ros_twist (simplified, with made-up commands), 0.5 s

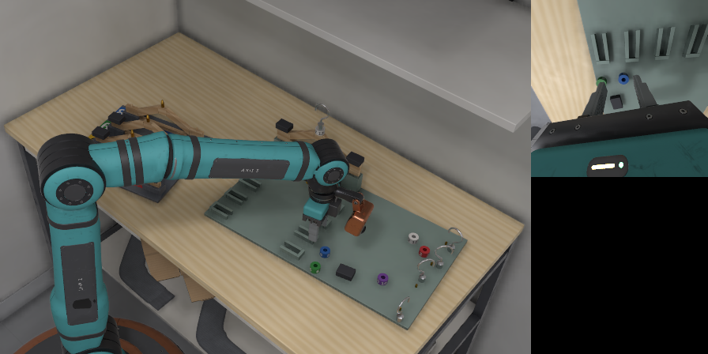R 477 -412 98, 1 1 -100, 100 2 1, 47. Camera -612 -798 1376, 65 32 -69, 46 -89 3

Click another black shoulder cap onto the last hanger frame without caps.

twist: {linear: {x: -0.044, y: -0.141, z: -0.060}, angular: {x: 0.00, y: 0.00, z: 0.00}}
gripper: {position: 0.047}
